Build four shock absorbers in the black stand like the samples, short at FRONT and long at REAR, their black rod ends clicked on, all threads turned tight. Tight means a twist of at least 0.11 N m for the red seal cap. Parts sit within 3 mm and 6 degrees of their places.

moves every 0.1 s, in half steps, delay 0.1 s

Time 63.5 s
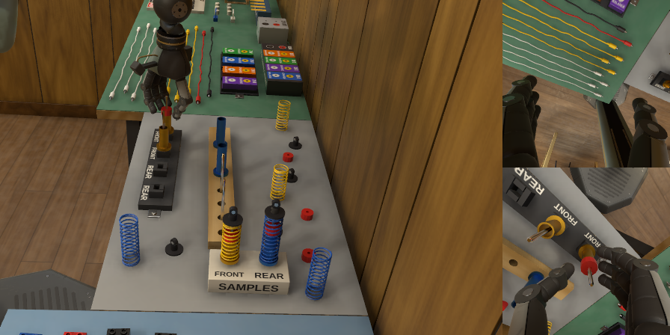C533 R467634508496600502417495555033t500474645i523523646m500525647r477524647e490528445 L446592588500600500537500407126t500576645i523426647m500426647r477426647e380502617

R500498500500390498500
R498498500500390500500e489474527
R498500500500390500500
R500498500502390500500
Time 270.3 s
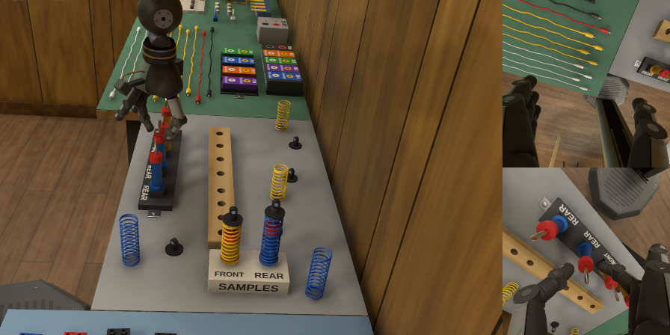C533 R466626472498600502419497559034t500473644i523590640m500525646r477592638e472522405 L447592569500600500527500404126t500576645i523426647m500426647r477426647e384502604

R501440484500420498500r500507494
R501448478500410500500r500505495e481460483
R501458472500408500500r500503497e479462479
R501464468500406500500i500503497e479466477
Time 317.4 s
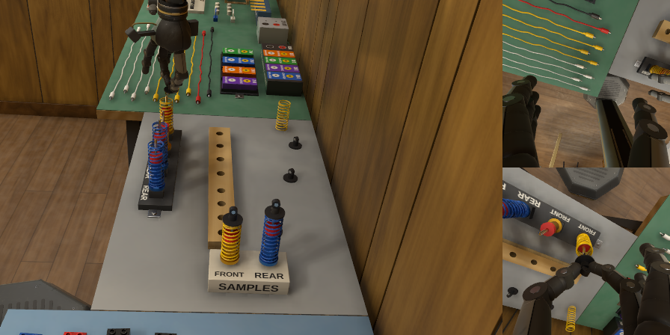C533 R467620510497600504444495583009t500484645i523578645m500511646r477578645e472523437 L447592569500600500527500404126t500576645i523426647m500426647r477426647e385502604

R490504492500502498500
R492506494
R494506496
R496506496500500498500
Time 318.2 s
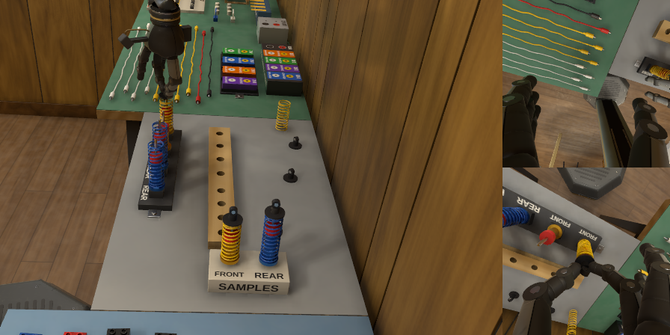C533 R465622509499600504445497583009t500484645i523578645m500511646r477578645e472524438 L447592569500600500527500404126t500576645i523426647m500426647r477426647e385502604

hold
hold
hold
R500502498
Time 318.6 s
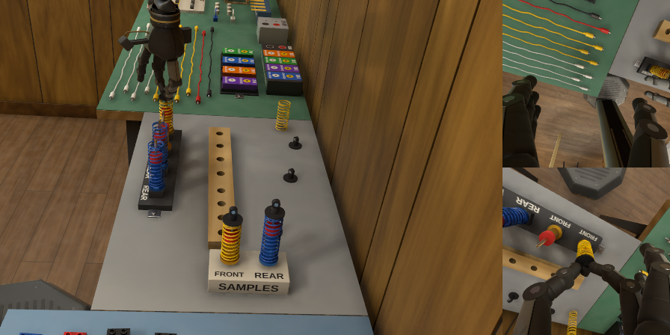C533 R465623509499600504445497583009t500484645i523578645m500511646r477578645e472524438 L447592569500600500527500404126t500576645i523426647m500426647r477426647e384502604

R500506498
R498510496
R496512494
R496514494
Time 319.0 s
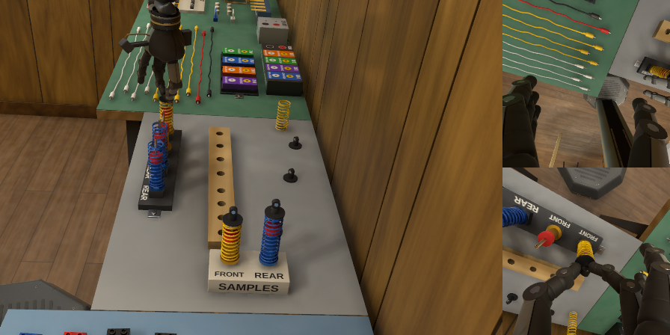C533 R465624509500600504445497583009t500484645i523578645m500510646r477578645e472525438 L446592569500600500527500404126t500576645i523426647m500426647r477426647e385502604

R498520494m500493498
R498524492
R498526492m500491497
R498528492498500502500
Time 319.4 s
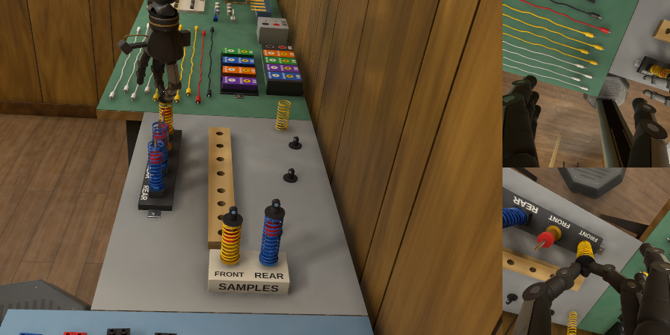C533 R465625508500600504445496583009t500485644i523578645m500511645r477578645e473525438 L446592569500600500527500404126t500576645i523426647m500426647r477426647e385502604

hold
hold
hold
R498518494
R498510496
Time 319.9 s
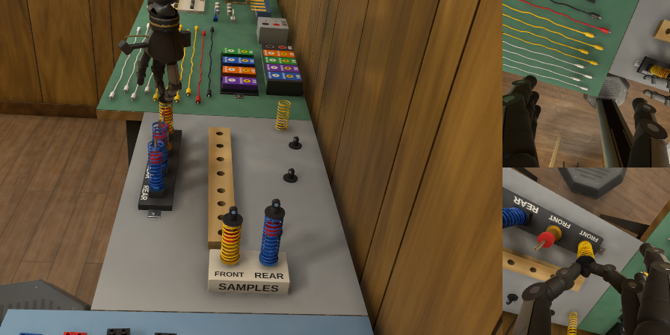C533 R465625508500600504445497583008t500485644i523578645m500511644r477578645e473525438 L446592569500600500527500404126t500576645i523426647m500426647r477426647e385502604

R498498498
R500486500
R500474500
R498462498
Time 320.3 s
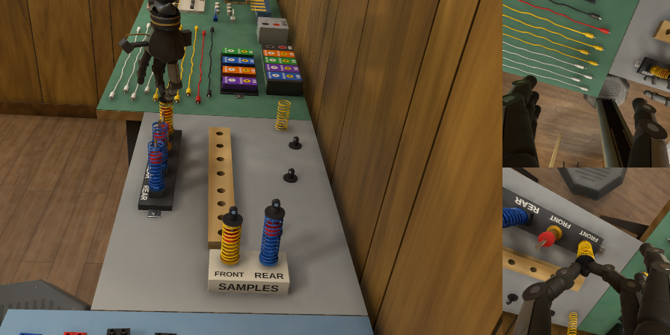C533 R465623509499600503445497583009t500484645i523578645m500511646r477578645e472524438 L447592569500600500527500404126t500576645i523426647m500426647r477426647e385502604

R498458498
R500458498
R502466498
R500478498
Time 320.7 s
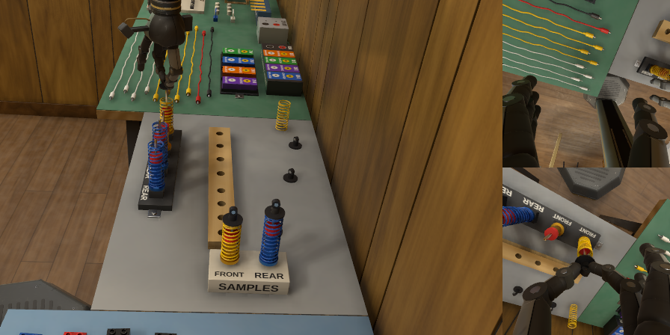C533 R465615509499600504445497583009t500484645i523578645m500511646r477578645e471520437 L446592569500600500527500404126t500576645i523426647m500426647r477426647e384502604

R500486498
hold
hold
hold
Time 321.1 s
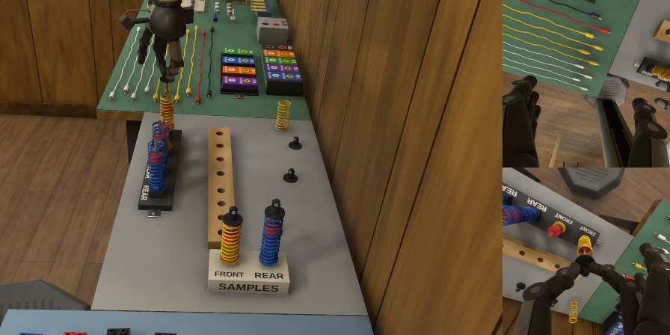C533 R466612509499600504445497583009t500484645i523578645m500510646r477578645e471518436 L447592569500600500527500404126t500576645i523426647m500426647r477426647e384502604

R498498498
R498500498e498496504
R498510498e500500504
R496520498
R496532496
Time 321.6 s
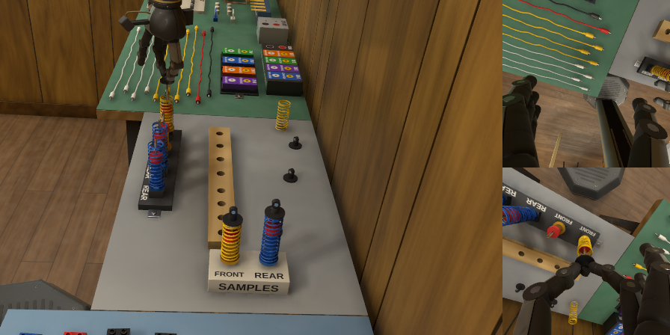C533 R465614509499600503445497583008t500484645i523578645m500510646r477578645e471518437 L447592569500600500527500404126t500576645i523426647m500426647r477426647e385502604

R498536496
R498534496
R496528496
R498520496
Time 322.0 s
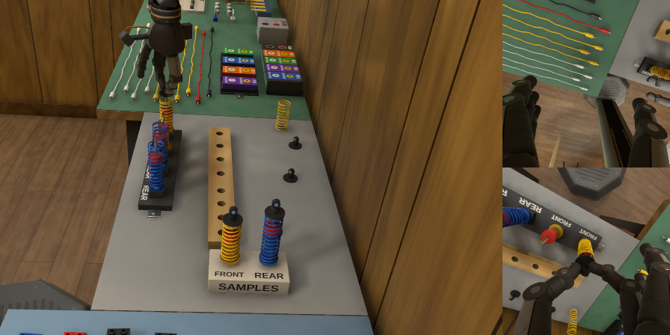C533 R465621509499600503445497583009t500484645i523578645m500510646r477578645e472523438 L447592569500600500527500404126t500576645i523426647m500426647r477426647e385502604

R498514496
R498506498
hold
Rm500490496
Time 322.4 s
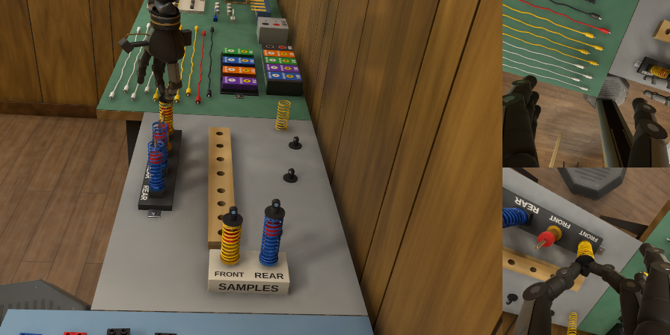C533 R465624509499600503445497583009t500484645i523578645m500510646r477578645e472525438 L447592569500600500527500404126t500576645i523426647m500426647r477426647e385502604

hold
Rt500504498m500492497
Rt500501499m500497499
R500500498t500499500m500501500
hold
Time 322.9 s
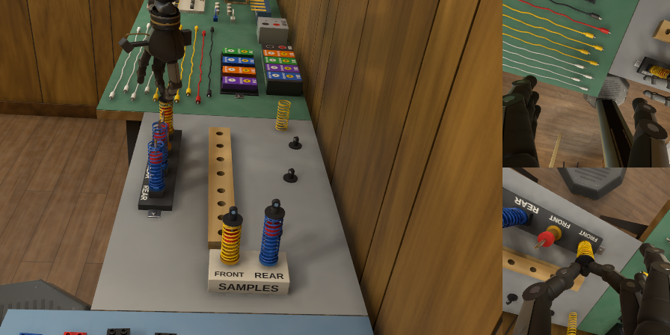C533 R465624509499600503445497583009t500483645i523578645m500510646r477578645e472525438 L447592569500600500527500404126t500576645i523426647m500426647r477426647e385502604

R498498496t500499500m500501500
Rt500499500m500501500
Rt500497500m500503500
Rt500493500i500508496m500509500r500508496
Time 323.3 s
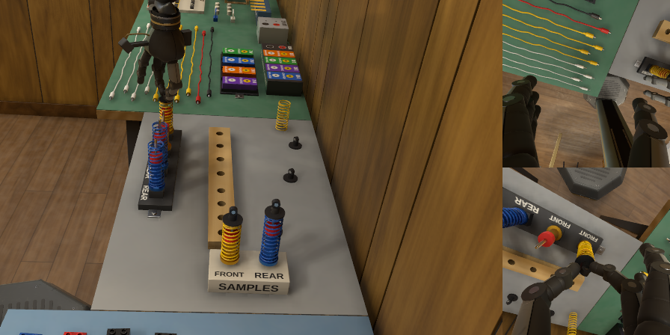C533 R465624509499600503445497583012t500482645i523578645m500512646r477578645e472525438 L447592569500600500527500404126t500576645i523426647m500426647r477426647e385502604

R498496498t500490500i500514492m500512500r500514492
R498482498t500492500i500514492r500517489
R502466496t500496500i500513491r500515490
R520456489i500511492r500511492
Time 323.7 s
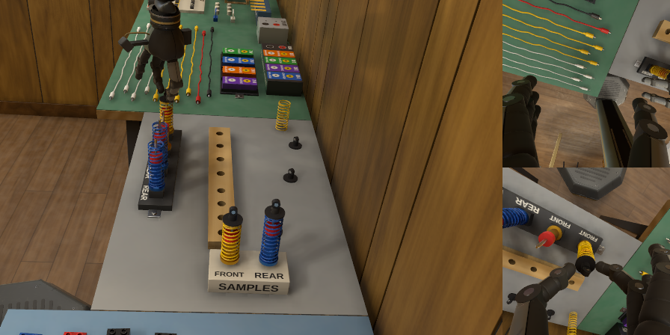C533 R465622509499600503445497583031t500474645i523591638m500523646r477591638e472523437 L447592569500600500527500404126t500576645i523426647m500426647r477426647e385502604

R541456480i500509493r500507495
R571470469i500506495r500505496e499480468
R592490460i500504497e502492466
R604504455r500502498e505504470
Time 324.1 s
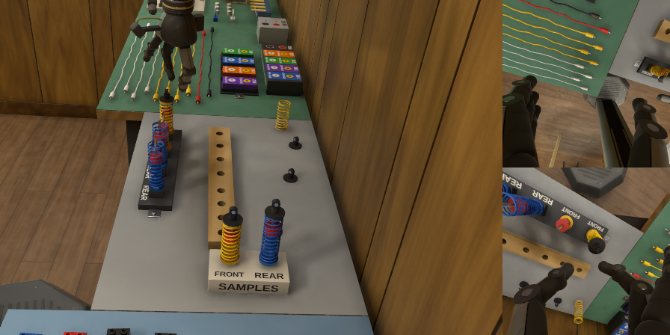C533 R476614504499600504445496583033t500473645i523601630m500525646r477601631e472519430 L446592569500600500527500404126t500576645i523426647m500426647r477426647e385502604

R606512453500500502500e505508478
R602518455r500501499
R600522455
R598528455
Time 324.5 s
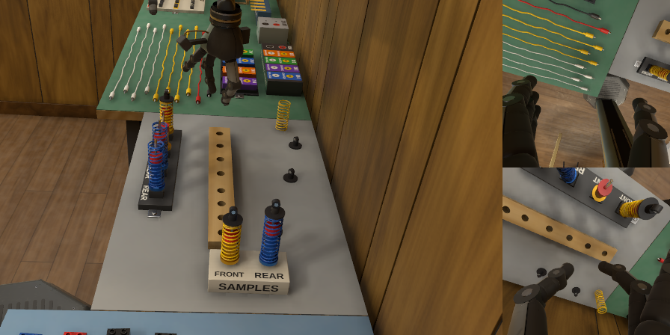C533 R497617495497600504445495583033t500473645i523603629m500525646r477602629e473520427 L447592569500600500527500404126t500576645i523426647m500426647r477426647e384502604

R600532455502500500500
R598540457
R592546460
R580552464
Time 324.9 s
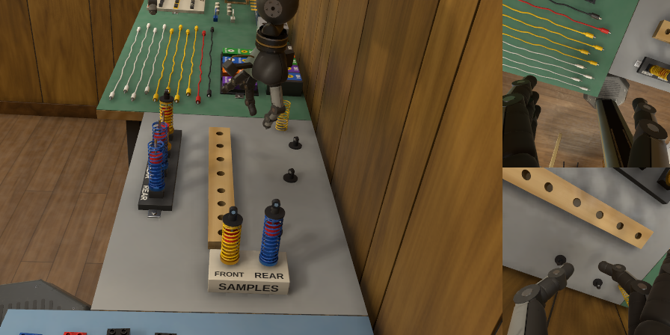C533 R519624486496600505445494583033t500473645i523603629m500525646r477603629e474527429 L447592569500600500527500404126t500576645i523426647m500426647r477426647e384502604

R563554473
R543552480
R525548487
R512538491
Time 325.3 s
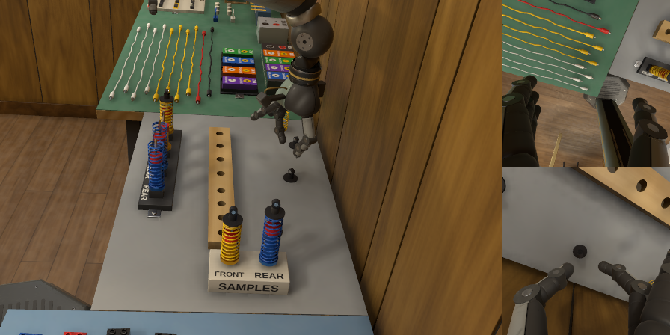C533 R534637480497600505445494583033t500473645i523603629m500525646r477603629e475541439 L447592569500600500527500404126t500576645i523426647m500426647r477426647e384502604

R504526494
R500512496
hold
hold
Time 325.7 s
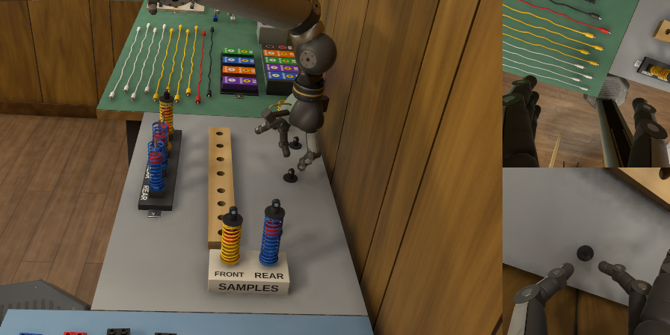C533 R536642479497600505445495583033t500473645i523603629m500525646r477603629e475544440 L447592569500600500527500404126t500576645i523426647m500426647r477426647e384502604

hold
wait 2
R496498496
hold
hold
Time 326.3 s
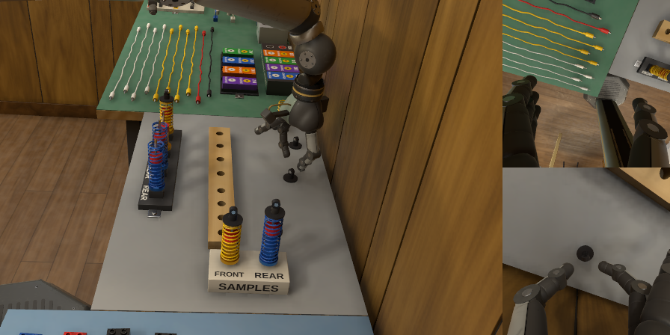C533 R536642479497600504445495583033t500473645i523603629m500525646r477603629e475544440 L447592569500600500527500404126t500576645i523426647m500426647r477426647e384502604

hold
R494510498t500503500m500497500
R494524498t500505500m500496500
R496532498
R496532498t500505500m500496500
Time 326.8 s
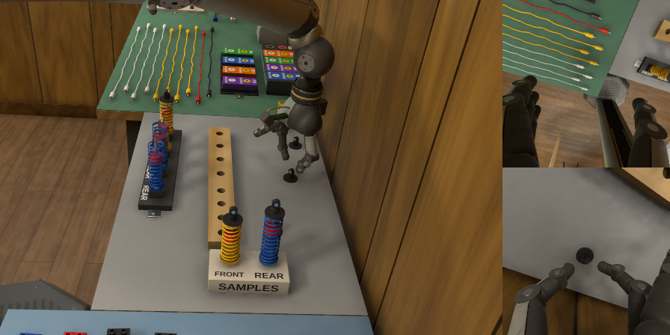C533 R535645479497600504445495583030t500475645i523603629m500523646r477603629e475546440 L447592569500600500527500404126t500576645i523426647m500426647r477426647e384502604

R496524498t500505500m500496500
R496516498t500505500m500496500
R496508498t500505500m500496500
Rt500505500m500496500
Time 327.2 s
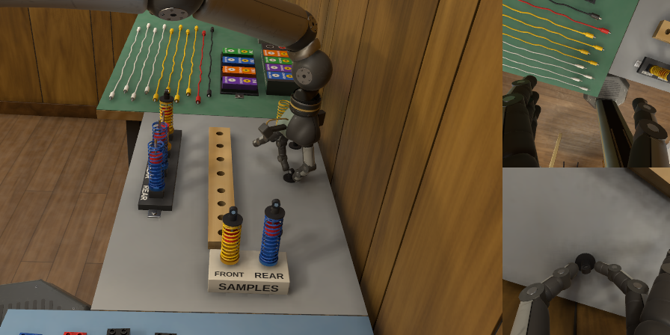C533 R535651479497600504445495583020t500481645i523603629m500518646r477603629e474550442 L447592569500600500527500404126t500576645i523426647m500426647r477426647e384502604

Rt500505500m500496500
Rt500505500m500496500
Rt500505500m500496500
R496496496t500501500m500499500
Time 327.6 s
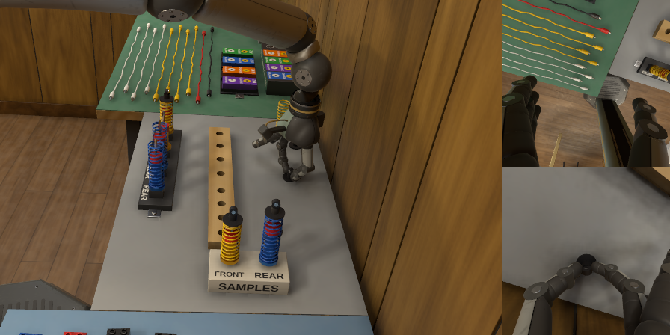C533 R535651480497600504445495583011t500486645i523603629m500514647r477603629e474550442 L447592569500600500527500404126t500576645i523426647m500426647r477426647e384502604

R496482496t500503498i500498501m500494497r500497502
R494464496500504500500t500505497i500494505m500490495r500494505
R486442497500508500500i500494505m500491496r500494505
R470428495500512500500t500507497i500494505m500491497r500494505
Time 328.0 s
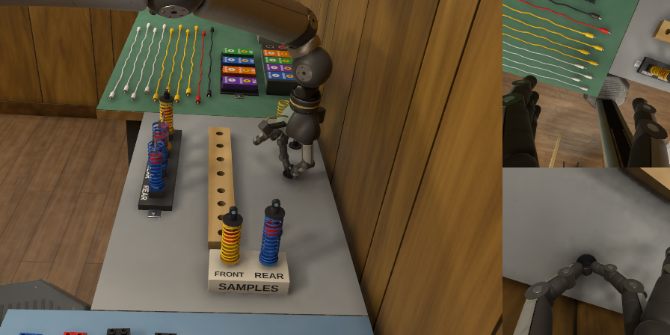C533 R535647479497600504446495584009t500486645i523600631m500513646r477600631e475547440 L447592569500600500527500404126t500576645i523426647m500426647r477426647e384502604

R448416490500518502500i500494505r500494505
R425414487500524502500t500507498i500493505r500493505
R407420486502530500500i500493505r500493504
R395430487500532500500i500494504r500493504
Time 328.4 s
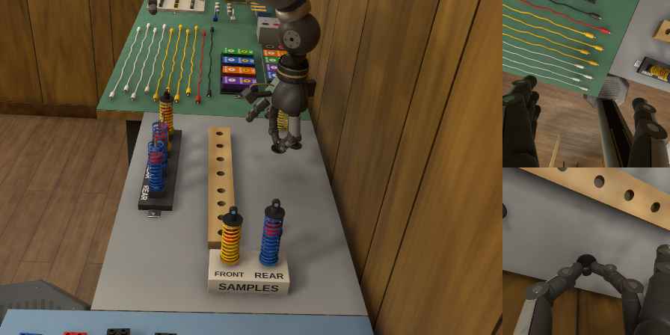C533 R525631478498600505457495590009t500487644i523593637m500513646r477593637e476534425 L447592569500600500527500404126t500576645i523426647m500426647r477426647e384502605

R387440487500534502500i500494504r500493504e487456433
R381448487500534502500r500493504e483456443
R381458487500532502500r500493504e484464453
R385466487500530502500r500493503e482462465
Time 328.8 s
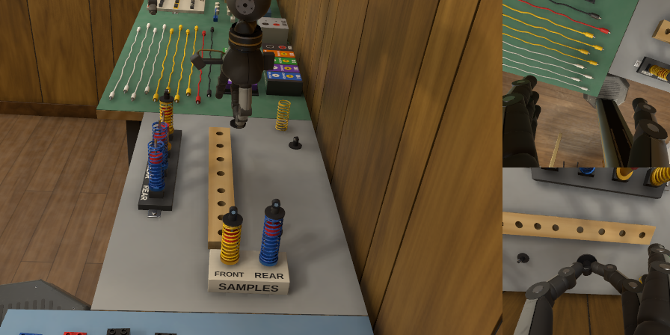C533 R501618476500600506481494598008t500487645i523586642m500513646r477585642e473524407 L447592569500600500527500404126t500576645i523426647m500426647r477426647e384502604

R393478487500526504500e487474475
R405488488500520504500e491488482
R425496489500514502500
R442500493500510502500
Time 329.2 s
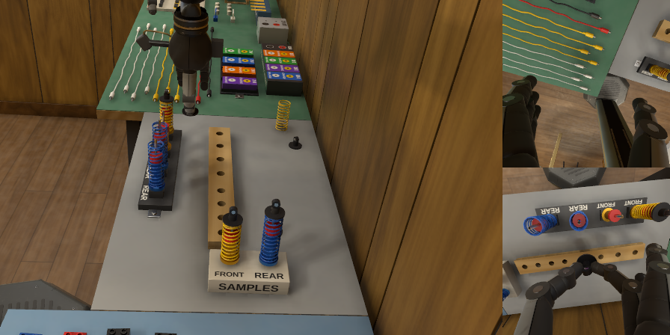C533 R477612473501600506501494600008t500487645i523585642m500513646r477578645e470518399 L446592569500600500527500404126t500576645i523426647m500426647r477426647e385502604

R460506496
R478510497500504502500
R488508499
R494504498
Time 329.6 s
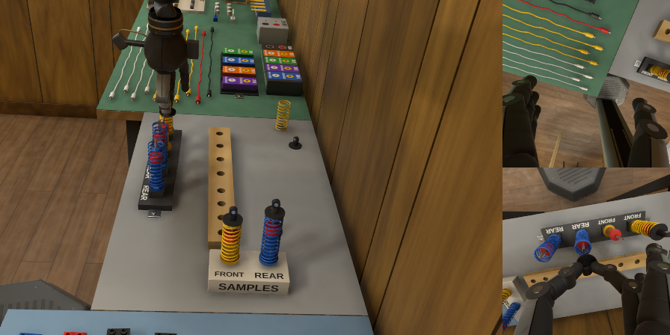C533 R470614473501600506505494600008t500487645i523585642m500513646r477578645e470519399 L447592569500600500527500404126t500576645i523426647m500426647r477426647e385502604

hold
hold
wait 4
R500498500
hold
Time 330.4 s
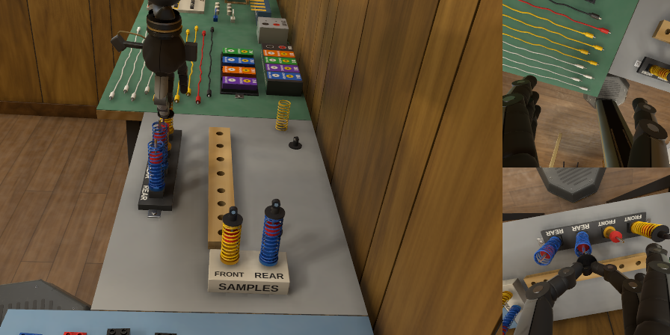C533 R470614473500600506506494600008t500487645i523585642m500513646r477578645e470520399 L447592569500600500527500404126t500576645i523426647m500426647r477426647e384502604

hold
R498500498
hold
R492502498496502500500
R488502499494506500500
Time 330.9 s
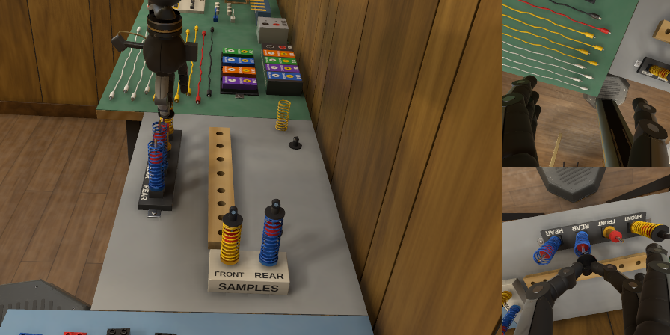C533 R470614473500600506506494600008t500487645i523585642m500513646r477578645e470520399 L447592569500600500527500404126t500576645i523426647m500426647r477426647e384502604

R486504499494508498500e503490522
R486504497494508498500e499482524
R488504497496506500500e497482518
R490504498e497488514
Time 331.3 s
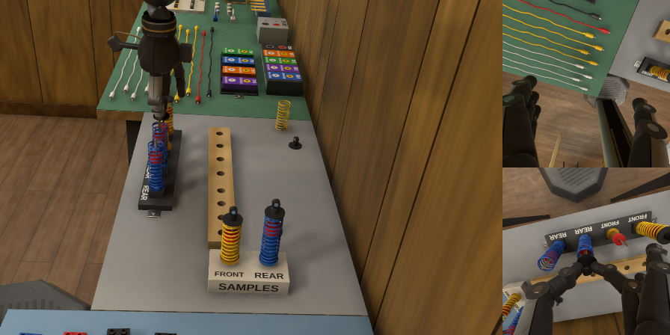C533 R467616473501600501511499599008t500487645i523585642m500513646r477578645e471517403 L447592569500600500527500404126t500576645i523426647m500426647r477426647e385502604

R496506496498502500500e500496510
R498506498e502502508
R498506498e504508502
R498506498e504508500
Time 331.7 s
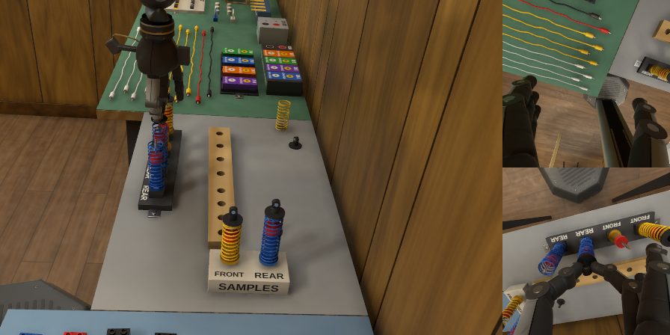C533 R466617473501600500513500599008t500487645i523585642m500513646r477578645e471516405 L447592569500600500527500404126t500576645i523426647m500426647r477426647e385502604

R498506498
R498506498
hold
hold
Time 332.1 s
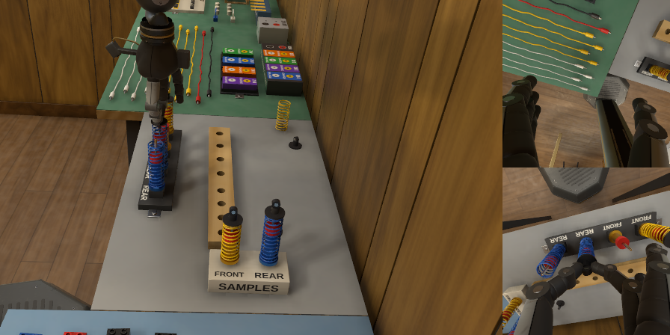C533 R466619473501600500513500599008t500487645i523585642m500513646r477578645e471517406 L447592569500600500527500404126t500576645i523426647m500426647r477426647e385502604

hold
R498502498
R498504498
R498510498
R496512496
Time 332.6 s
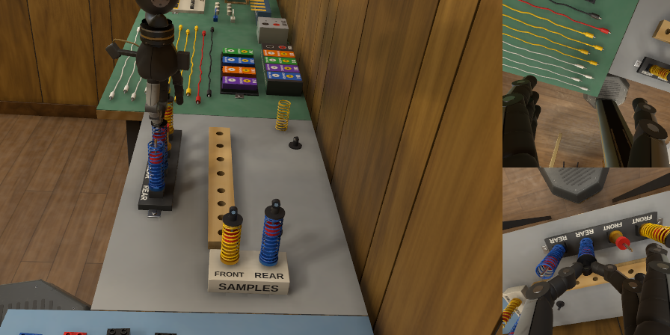C533 R466620473501600500513500599008t500487645i523585642m500513646r477578645e471518406 L447592569500600500527500404126t500576645i523426647m500426647r477426647e385502604

R496516494
R496520494
R496524494
R498526492
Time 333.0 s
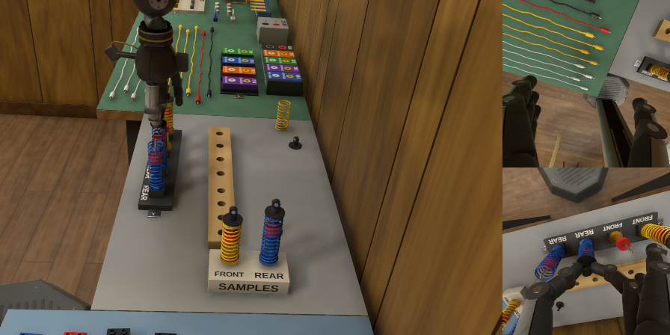C533 R466620473501600500513499599008t500487645i523585642m500512644r477578645e471519406 L446592569500600500527500404126t500576645i523426647m500426647r477426647e385502604

R498528492
hold
hold
hold
R498520494
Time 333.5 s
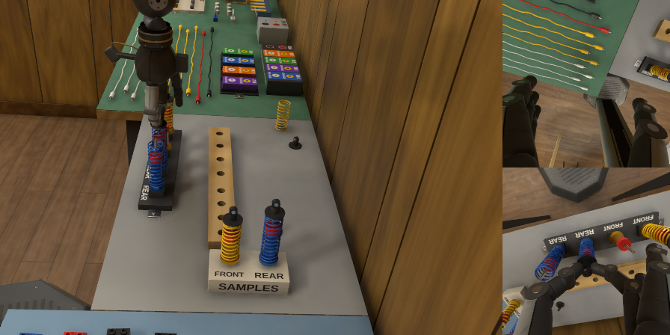C533 R466620472502600500513500599008t500487644i523585642m500513644r477578645e471519406 L446592569500600500527500404126t500576645i523426647m500426647r477426647e385502604

R498510496
R500498498
R500486500
R498472500
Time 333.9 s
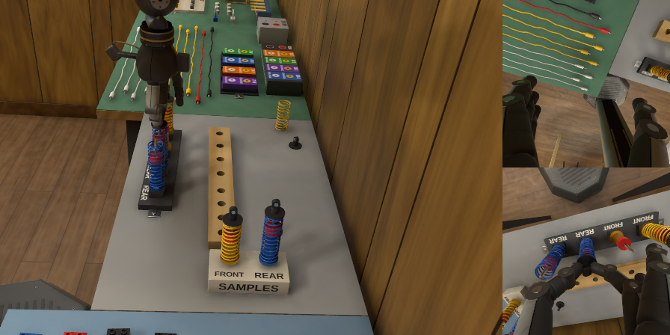C533 R467620473501600500513500599009t500487645i523585642m500513645r477578645e471519406 L447592569500600500527500404126t500576645i523426647m500426647r477426647e385502604

R498462498
R500456498e488470493
R500456498
R500464498
